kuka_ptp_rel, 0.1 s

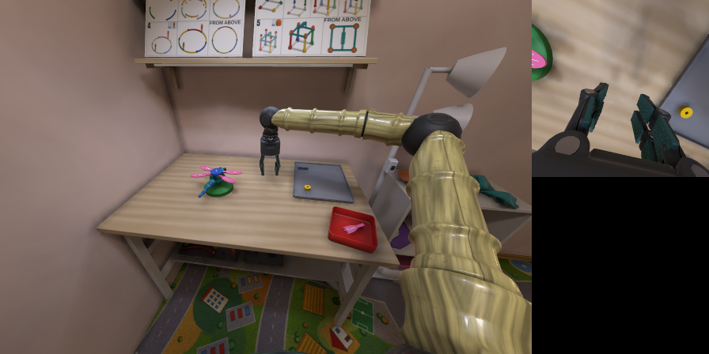R joints 116 47 67 94 -72 -86 -119, 790 -273 114, -1 1 -100, -30 -95 -1, 50. Torso joints 403. Base. Head -19 33. Camera 135 -30 531, 79 -27 -55, -32 -95 0

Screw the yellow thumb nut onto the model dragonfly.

PTP_REL {A1 0.09, A2 2.21, A3 -0.35, A4 1.06, A5 -0.62, A6 -0.09, A7 -0.73}
SET_torso({t1 1.1})
